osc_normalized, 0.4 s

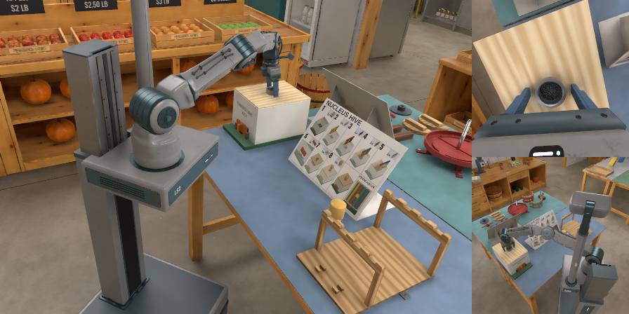R 182 724 973, 12 9 -99, 62 -78 0, 82. Base. Camera 671 -856 1668, -32 78 -54, 91 41 5

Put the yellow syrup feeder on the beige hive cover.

[-0.005, -0.002, 0.075, 0.000, 0.000, 0.000, -0.50, 0.000, 0.000, 0.000]
